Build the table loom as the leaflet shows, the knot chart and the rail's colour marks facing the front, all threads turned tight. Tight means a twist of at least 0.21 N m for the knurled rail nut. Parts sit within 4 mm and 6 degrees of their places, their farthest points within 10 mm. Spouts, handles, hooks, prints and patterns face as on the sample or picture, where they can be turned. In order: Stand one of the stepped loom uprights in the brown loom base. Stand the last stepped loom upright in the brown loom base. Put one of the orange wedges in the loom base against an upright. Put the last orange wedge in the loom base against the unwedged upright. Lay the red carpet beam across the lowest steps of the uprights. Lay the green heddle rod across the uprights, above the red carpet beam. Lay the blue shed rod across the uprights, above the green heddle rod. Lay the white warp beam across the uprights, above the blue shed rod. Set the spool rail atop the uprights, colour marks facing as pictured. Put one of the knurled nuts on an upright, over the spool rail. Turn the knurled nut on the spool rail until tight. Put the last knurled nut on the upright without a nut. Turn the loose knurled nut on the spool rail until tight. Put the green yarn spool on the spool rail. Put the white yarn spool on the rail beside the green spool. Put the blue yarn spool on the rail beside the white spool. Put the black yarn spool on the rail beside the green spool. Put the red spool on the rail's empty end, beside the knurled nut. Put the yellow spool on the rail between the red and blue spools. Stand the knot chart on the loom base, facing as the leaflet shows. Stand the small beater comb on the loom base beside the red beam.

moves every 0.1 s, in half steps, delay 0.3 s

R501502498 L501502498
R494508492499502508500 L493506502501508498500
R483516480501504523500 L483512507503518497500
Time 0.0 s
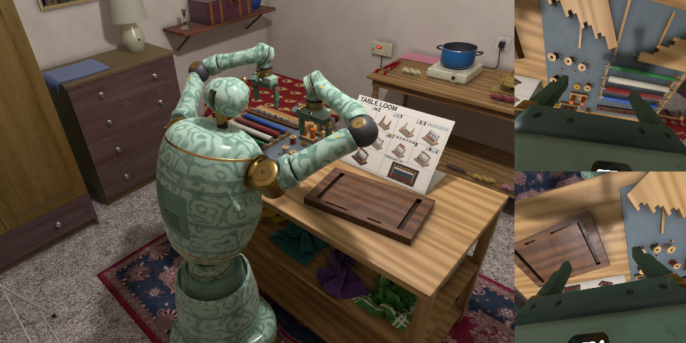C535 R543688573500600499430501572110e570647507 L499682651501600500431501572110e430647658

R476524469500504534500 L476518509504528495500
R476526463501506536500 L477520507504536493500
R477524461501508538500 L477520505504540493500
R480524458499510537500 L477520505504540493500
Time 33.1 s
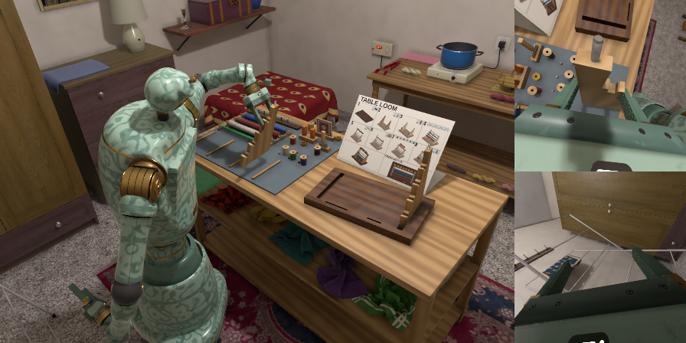C535 R320775485425459552491584553110e388733444 L504688618543583464434501425072e425669680

L601494440490496486500e585464470
L600496443490496486500e580466465
L603498447490498486500e578470460
L604498449490498486500e578480453
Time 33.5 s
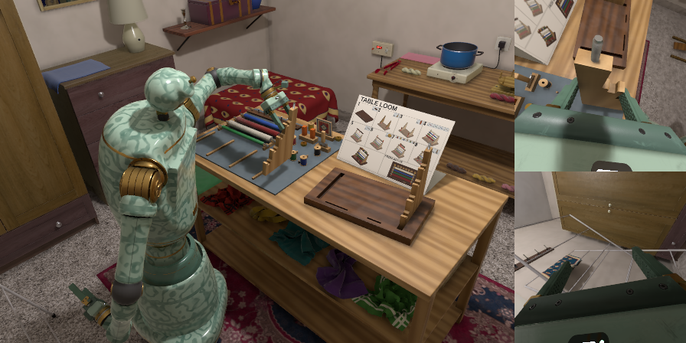C535 R320775485425459552491584553110e388733444 L524687604551575458436501424072e442661676

L605500453490496486500e574486450
L606502458490496486500e568494450
L600506462490498486500e564502449
L589512470491498489500e555504452
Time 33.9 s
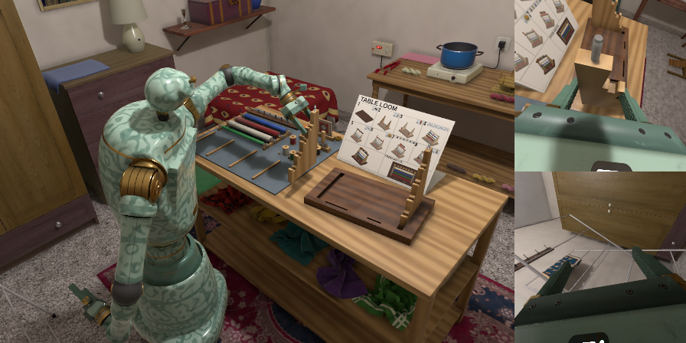C535 R320775485425459552491584553110e388733444 L545686593558567453437501423072e459656668

L569514480492498491500
L543516489
L522516496
hold
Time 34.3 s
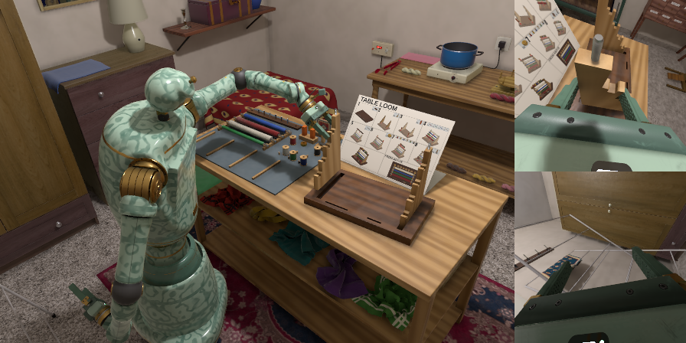C535 R320775485425459552491584553110e388733444 L565688585564558450438501421072e472657658

hold
hold
hold
L500512500506500506500
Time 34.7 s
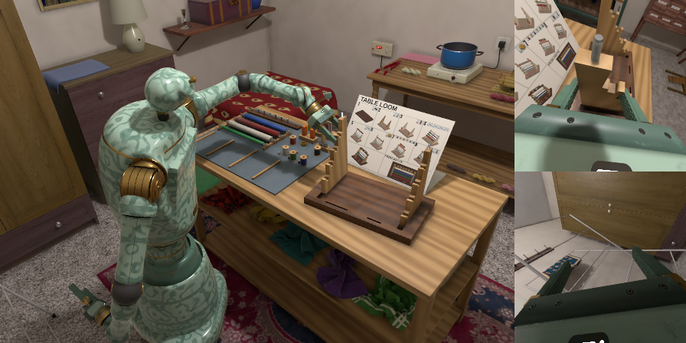C535 R320775485425459552491584553110e388733444 L570691584565557450438501421072e476659654

L498522499511500512500
L499526497510500509500
L500522500
L501522504503500499500
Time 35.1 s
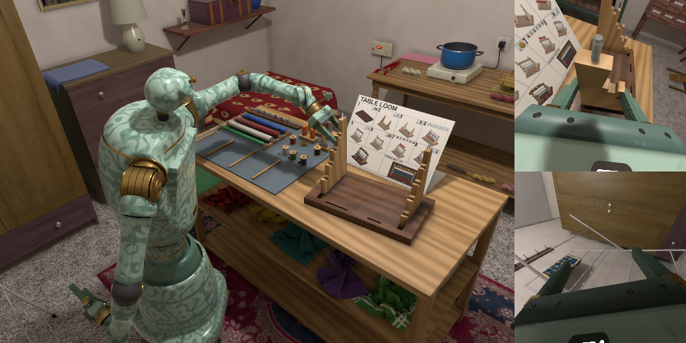C535 R320775485425459552491584553110e388733444 L570692584563561452438501421072e477659653

L502520507503500497500
L503524505
L503526505503500497500
L503528503
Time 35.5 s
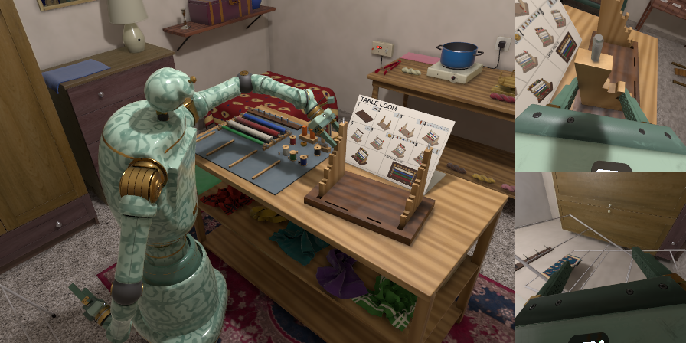C535 R320775485425459552491584553110e388733444 L570697584561564454438502421072e478659652

L501524503505500497500
L502518501
hold
hold
